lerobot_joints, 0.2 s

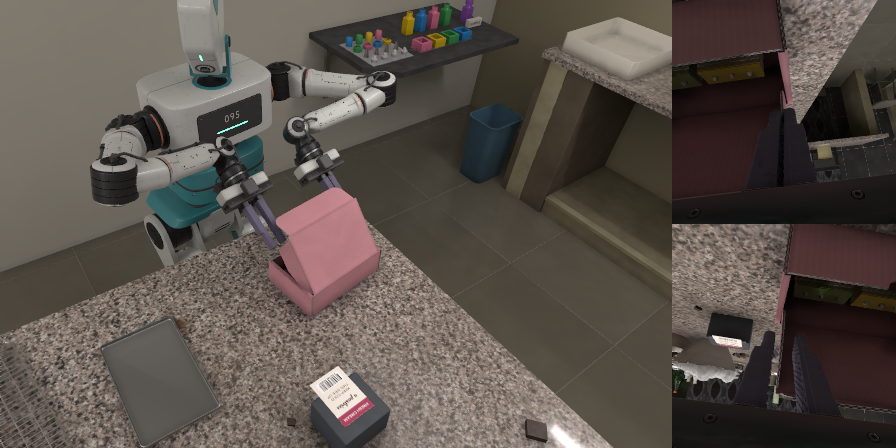R joints 110 33 -107 142 44 -93 113, 456 -109 151, 82 0 -58, 0 100 0, 20. L joints 97 37 -100 138 36 -95 103, 481 116 134, 82 0 -58, 0 100 0, 2. Torso joints 332. Base. Camera 1174 -690 1044, -50 55 -67, 70 71 6
{"right_j1.pos": 110.2, "right_j2.pos": 32.6, "right_j3.pos": -107.0, "right_j4.pos": 142.3, "right_j5.pos": 44.2, "right_j6.pos": -92.8, "right_j7.pos": 112.9, "right_grip.pos": 16, "left_j1.pos": 96.8, "left_j2.pos": 36.9, "left_j3.pos": -99.6, "left_j4.pos": 138.5, "left_j5.pos": 35.8, "left_j6.pos": -94.5, "left_j7.pos": 102.7, "left_grip.pos": 2, "t1.pos": 332.0, "forward.pos": 0.0, "left.pos": 0.0, "turn_left.pos": 0.0}

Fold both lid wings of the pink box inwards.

{"right_j1.pos": 112.5, "right_j2.pos": 38.2, "right_j3.pos": -103.4, "right_j4.pos": 141.6, "right_j5.pos": 53.4, "right_j6.pos": -88.8, "right_j7.pos": 106.3, "right_grip.pos": 16, "left_j1.pos": 96.7, "left_j2.pos": 36.6, "left_j3.pos": -99.8, "left_j4.pos": 138.6, "left_j5.pos": 35.4, "left_j6.pos": -95.0, "left_j7.pos": 103.0, "left_grip.pos": 0, "t1.pos": 332.0, "forward.pos": -0.1, "left.pos": 0.0, "turn_left.pos": 0.0}
